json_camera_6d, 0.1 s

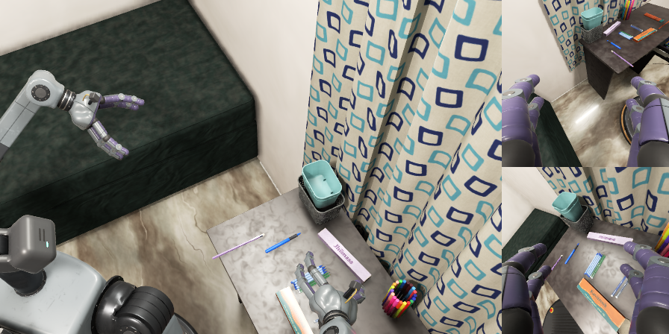R 206 289 1267, 7 -34 94, 85 51 13, 131, tips 22 -76 176, 22 75 176, -22 75 176, -22 -75 176. L -371 -118 1466, 80 37 47, -16 89 -43, 151, tips 22 88 176, 22 -88 176, -22 -88 176, -22 88 176. Camera 1450, -4 -54 -84
{"right": {"position": [0.206, 0.289, 1.267], "rotation": [0.525, -0.788, -0.321, 0.849, 0.514, 0.125], "gripper": 0.131, "thumb": [0.022, -0.076, 0.176], "index": [0.022, 0.075, 0.176], "middle": [-0.022, 0.075, 0.176], "ring": [-0.022, -0.075, 0.176]}, "left": {"position": [-0.371, -0.118, 1.466], "rotation": [0.581, -0.265, -0.770, -0.162, 0.889, -0.429], "gripper": 0.151, "thumb": [0.022, 0.088, 0.176], "index": [0.022, -0.088, 0.176], "middle": [-0.022, -0.088, 0.176], "ring": [-0.022, 0.088, 0.176]}}

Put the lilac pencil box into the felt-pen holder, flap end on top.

{"right": {"position": [0.215, 0.280, 1.277], "rotation": [0.638, -0.716, -0.284, 0.762, 0.640, 0.099], "gripper": 0.117, "thumb": [0.022, -0.071, 0.176], "index": [0.022, 0.064, 0.176], "middle": [-0.022, 0.064, 0.176], "ring": [-0.022, -0.064, 0.176]}, "left": {"position": [-0.371, -0.118, 1.466], "rotation": [0.581, -0.265, -0.770, -0.162, 0.889, -0.429], "gripper": 0.151, "thumb": [0.022, 0.088, 0.176], "index": [0.022, -0.088, 0.176], "middle": [-0.022, -0.088, 0.176], "ring": [-0.022, 0.088, 0.176]}}
